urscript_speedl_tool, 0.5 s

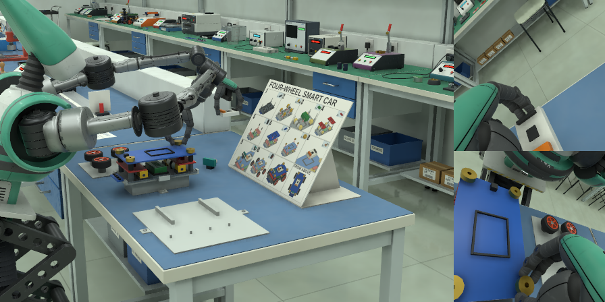R -146 469 1799, 1 100 0, -100 1 4, 18, tips 15 30 124, 24 63 125, 6 63 124, -10 40 64, -21 39 57. L -1 460 2172, 0 100 0, -89 0 -46, 59, tips 15 -10 125, 23 -84 125, 6 -84 125, -10 -43 56, -22 -42 51. Base. Camera 583, 0 27 96, 100 1 0

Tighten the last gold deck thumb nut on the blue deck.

speedl(in_tool([0.001, 0.001, 0.001, -0.01, 0.00, 2.06]), a=5) # right
rq_move(250) # right
set_thumb([0.001, 0.003, -0.001]) # right
set_index([0.000, -0.003, -0.001]) # right
set_middle([0.000, -0.003, -0.001]) # right
set_ring([0.000, 0.000, -0.008]) # right
set_little([-0.001, 0.001, -0.005]) # right
speedl(in_tool([0.000, 0.000, 0.000, 0.00, 0.00, 0.00]), a=5) # left
rq_move(137) # left
set_thumb([0.000, -0.002, -0.002]) # left
set_index([0.000, 0.000, 0.000]) # left
set_middle([-0.001, 0.000, -0.002]) # left
set_ring([0.000, 0.000, 0.000]) # left
set_little([0.000, 0.000, 0.000]) # left
set_base([0.000, 0.000, 0.000])
